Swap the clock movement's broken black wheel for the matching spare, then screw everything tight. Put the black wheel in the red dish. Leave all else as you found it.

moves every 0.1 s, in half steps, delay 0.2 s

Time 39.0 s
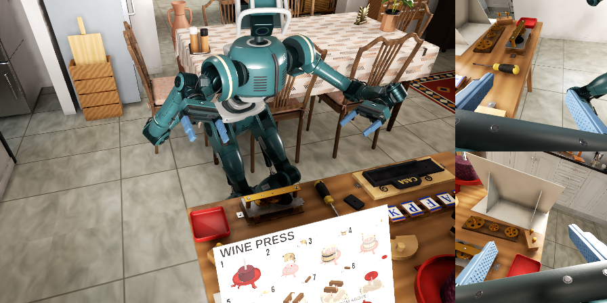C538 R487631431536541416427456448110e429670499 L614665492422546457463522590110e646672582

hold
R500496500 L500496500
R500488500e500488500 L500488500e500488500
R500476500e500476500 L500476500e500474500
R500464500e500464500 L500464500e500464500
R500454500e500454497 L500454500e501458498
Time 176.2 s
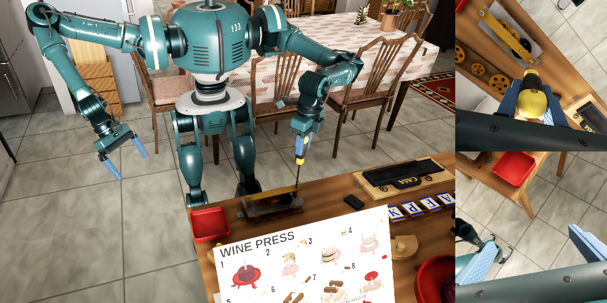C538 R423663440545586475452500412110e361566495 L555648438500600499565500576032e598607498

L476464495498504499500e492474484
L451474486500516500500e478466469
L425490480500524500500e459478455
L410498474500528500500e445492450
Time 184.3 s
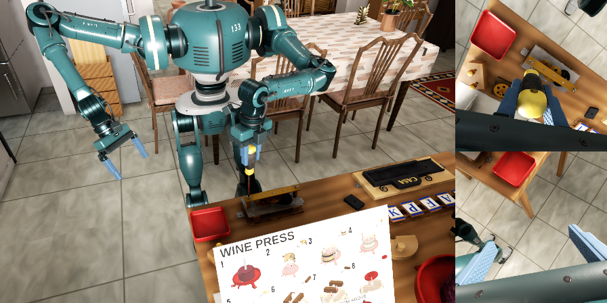C538 R423663440545586475452500412110e361566495 L515648426500600499576501565032e569604477

L502506497499426502500
L502506497499426502500
L500506500497428500500e502506501
L502506501497440500500
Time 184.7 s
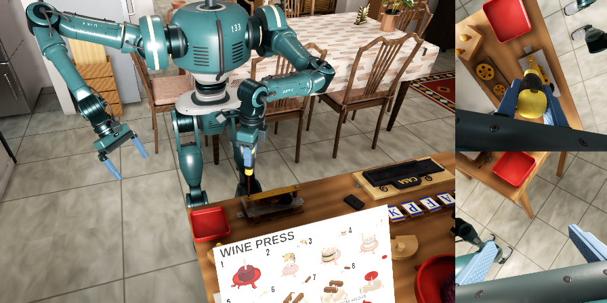C538 R423663440545586475452500412110e361566495 L515648426500600500524500597032e568606477

L502506501497454500500
L501506496500474500500
hold
hold
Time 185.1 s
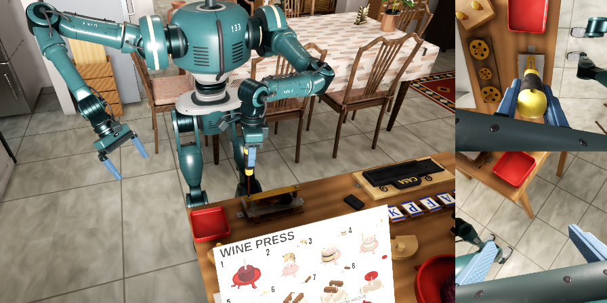C538 R423663440545586475452500412110e361566495 L515648426500600498488502599032e568607478

hold
L503500500497494500500
L502494501497488500500
L502480501
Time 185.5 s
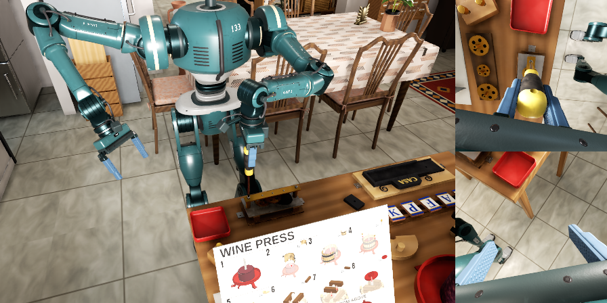C538 R423663440545586475452500412110e361566495 L515648426500600499483501599032e568607478

L500468500498504499500
L501474498500544500500
L498490499501586498500
L500500500501606498500e503488500
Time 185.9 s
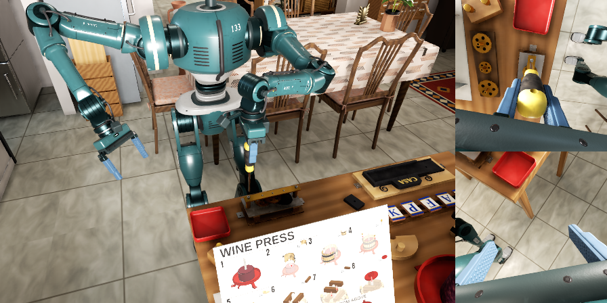C538 R423663440545586475452500412110e361566495 L515644426500600498485502599032e568605477

L497500500501612498500
L502500501500612500500
L502500501500612500500e506484499
L500500500501612498500
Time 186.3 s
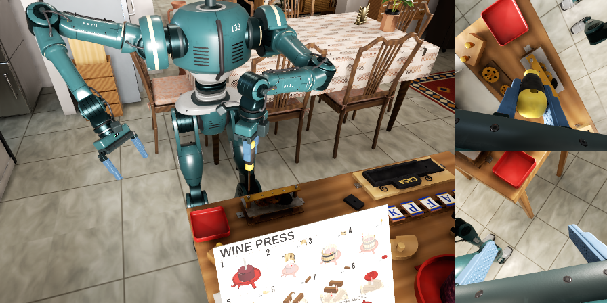C538 R423663440545586475452500412110e361566495 L515643426500600499565501576032e568602477

L498498499501612498500
L497500500501612498500
L503500500500612500500
L503500502500614500500
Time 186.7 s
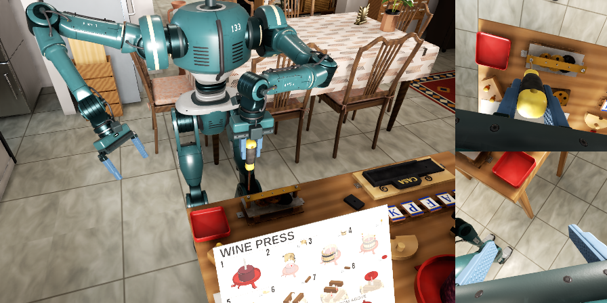C538 R423663440545586475452500412110e361566495 L515643426500600499600500506032e569600477

L500500500501614498500e502490501
L498500499501612498500
L497500498501610498500
L502500501500612500500
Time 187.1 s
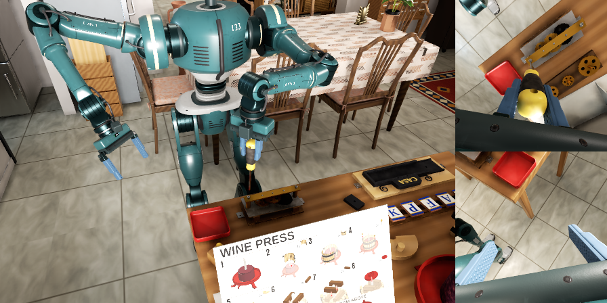C538 R423663440545586475452500412110e361566494 L515643426500600499572499431032e569598477

L502498501500614500500e504490501
L503498500500612500500
L497500500500612497500
L497500500500612497500
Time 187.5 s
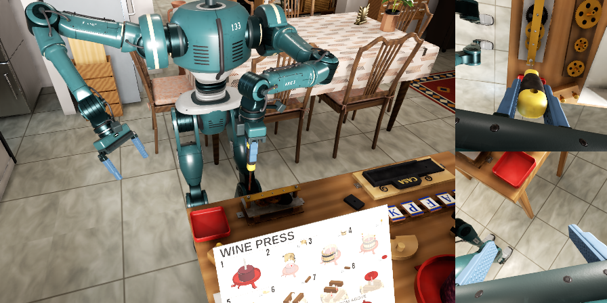C538 R423663440545586475452500412110e361566494 L515643426500600499510499400032e570598477

L500500500500614500500
L502500501500612500500e504492501
L500500500501612498500
L498498499501612498500
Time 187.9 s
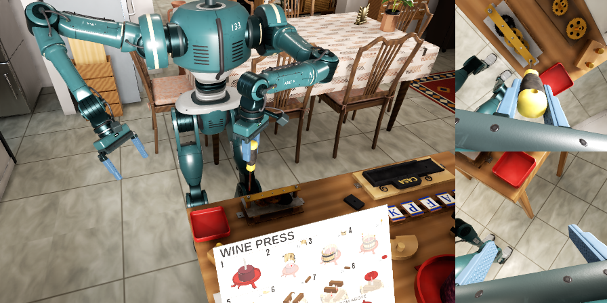C538 R423663440545586475452500412110e361566494 L515643426500600498434499425032e569597477

L502498501498604499500
L513494502490566497500
L526492505479524495500
L537502510470500493500e559492528
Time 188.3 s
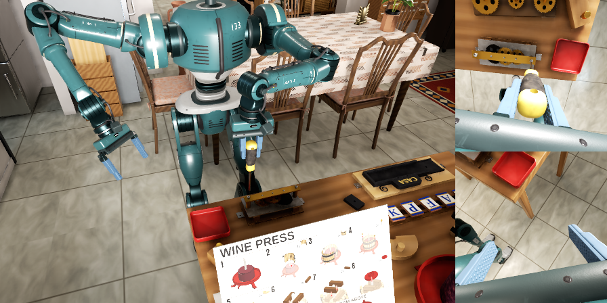C538 R423663439545586475452500412110e361566494 L515643426501600497400500490032e570596477

R504500501500498500460 L551516512468496494500
R531496505498490496460 L559526518465496494500
R563492512497482490460 L558526515465494494500
R591492517495474486460 L557528517465494494500
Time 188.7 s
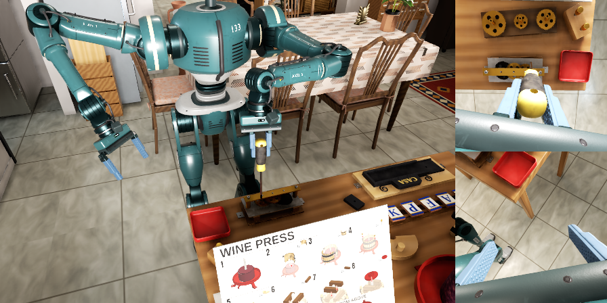C538 R424663440546586476453500412105e361567495 L524644428505597475400503492032e581595482

R608492522495468484460 L555526516465494494500
R611490522495468484462 L554526517465496494500
R606490521495470484500e490672503 L551524515468496494500
R606490518493468482500e516692499 L551528515466494492500
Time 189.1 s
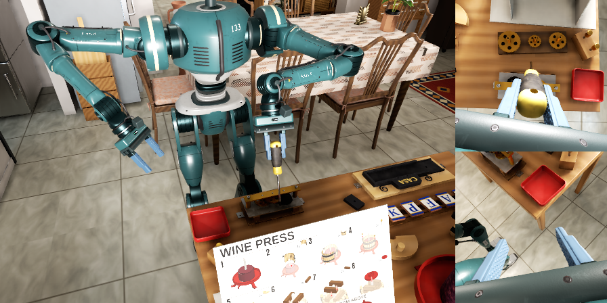C538 R444661444558580484472501404069e359578492 L536650432511587451401505487032e594599493

R611490517493466482500 L554530515465494494500
R611492514495466484500 L560534517464496496500
R608494512495466484500 L559540518462496494500
R607498507495468486500 L562548521462498494500
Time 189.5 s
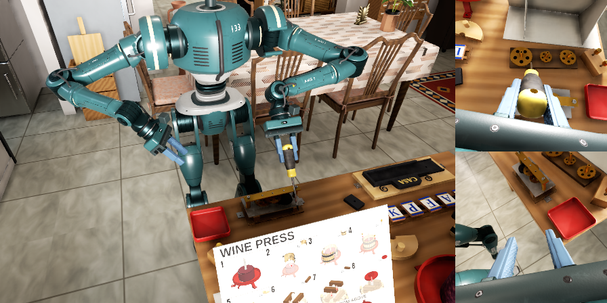C538 R466659447570572495494498400044e362615490 L547656435516571432402506482032e603604504

R602502500496472492500 L560552519462498494500
R604506490496480502500 L565558520462498494500
R604514480498488513500 L565560520462500494500
R602518469499494522500 L565564520462500494500
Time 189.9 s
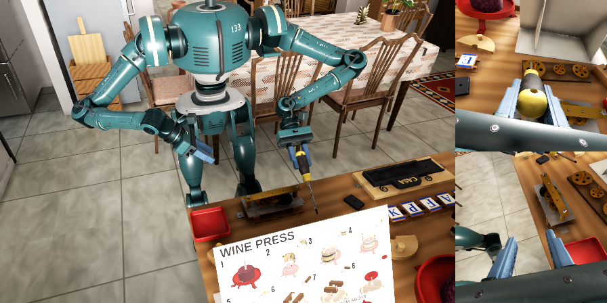C538 R490660447574567509518494402044e385640476 L562669440521547414402504479032e610615523

R598522461499494524500 L563566522462500494500
R595526455498494523500 L562568521461500496500e487540521
R594528453498494523500 L561566522462500494500
R585530458499494522500 L544564518470500498500
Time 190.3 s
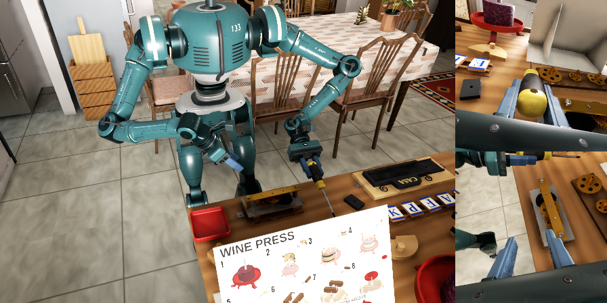C538 R509663440563577512523497403044e405642464 L574681445522525405402502478032e611621531

R575532466499496519500 L532564511480500497500
R563540479499498512500 L519556501488500499500
R552546493 L507548498
R538544503498500499500 L502536497
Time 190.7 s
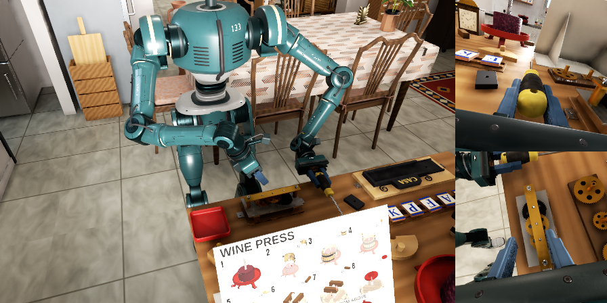C538 R527670432550585514527500404044e430638455 L583695448521505402402500479032e606631531

R528536506 L500526497
R516522505 L500514500
R506510502
hold
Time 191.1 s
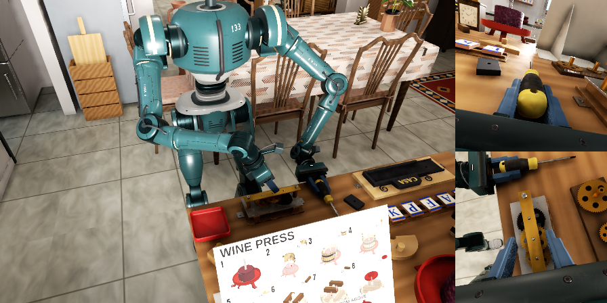C538 R534678432550586514528500404044e439639456 L583702447521505402402500478032e601637529

hold
R498516499 L500502500500500500514
R497532500
R499536502 L500500500
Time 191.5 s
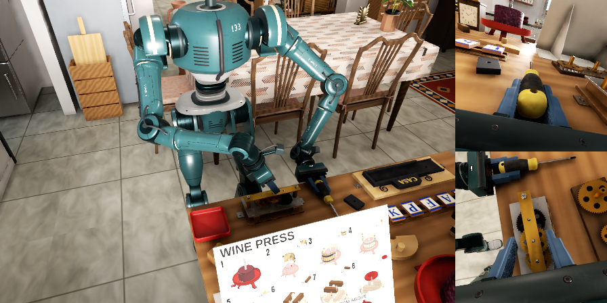C538 R535679432550586514527499404044e440639457 L583702447521504402402500478032e601637529

R500530500
R500526500
R500524500
R502514501
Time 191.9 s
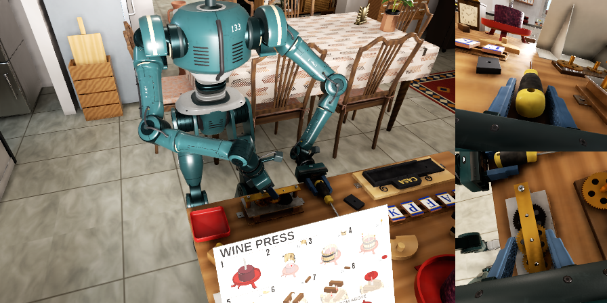C538 R534686432550586514527499404044e440641458 L583703447521504402402500478046e601637529

hold
R500500500
R498500499500502500460
R498500499502502501460
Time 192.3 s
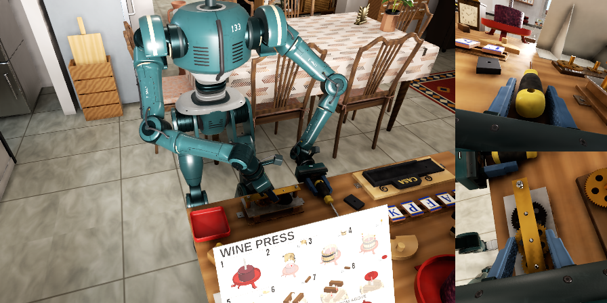C538 R535689433550586514527499404044e440642459 L583703447522504402402500478046e601637529

R500498500500500500460
hold
R500500500
hold
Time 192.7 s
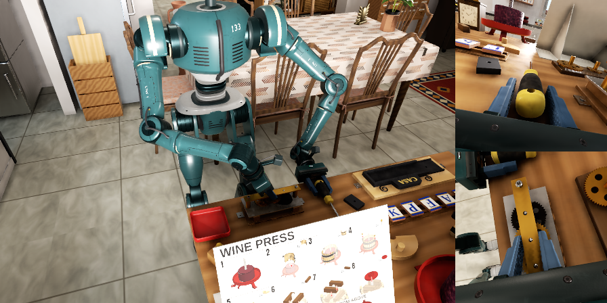C538 R534689433550586513527500404024e440642459 L583703447522504402402500478046e601637529

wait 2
R500494500 L496494519
R500490500e502502501 L492490538
R500484500e502502501 L492488548
R499486502 L491486543
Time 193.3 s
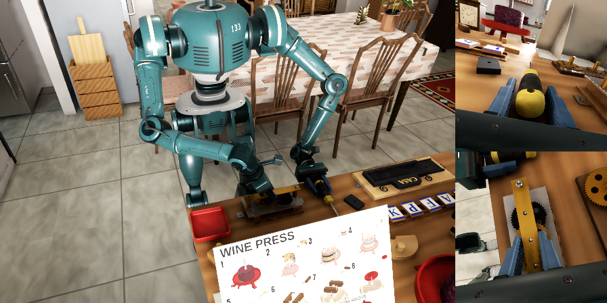C538 R534689433550586513527500404024e440642459 L583702448521504402402500478046e601637530

R500490500 L492488534e511490513
L494492525e507492508
L498496513e503496502
hold
